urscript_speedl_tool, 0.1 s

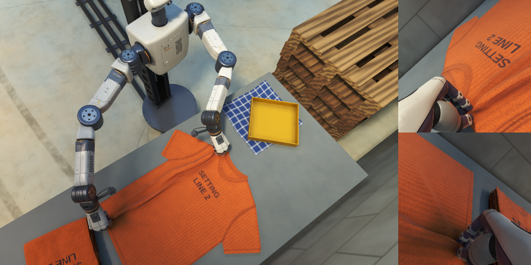R -395 1189 73, 1 100 0, 33 0 -94, 3, tips 14 33 126, 21 50 126, 4 50 126, -12 48 122, -27 49 110. L 114 1190 414, 0 100 -1, -52 1 85, 2, tips 15 -34 125, 22 -51 126, 4 -51 126, -12 -47 122, -28 -49 110. Base. Camera 2006, 2 91 40, 100 -2 0

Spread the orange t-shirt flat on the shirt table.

speedl(in_tool([0.001, 0.002, -0.036, 0.00, 0.00, 0.00]), a=5) # right
rq_move(255) # right
set_thumb([0.009, 0.112, -0.040]) # right
set_index([-0.004, -0.062, -0.022]) # right
set_middle([0.000, -0.032, -0.010]) # right
set_ring([0.000, 0.000, 0.000]) # right
set_little([0.000, 0.000, 0.000]) # right
speedl(in_tool([0.000, -0.001, -0.045, 0.00, 0.00, 0.00]), a=5) # left
rq_move(255) # left
set_thumb([0.015, -0.107, -0.052]) # left
set_index([-0.006, 0.055, -0.027]) # left
set_middle([0.000, 0.027, -0.015]) # left
set_ring([0.000, 0.000, 0.000]) # left
set_little([0.000, 0.000, 0.000]) # left
set_base([0.000, 0.000, 0.00])
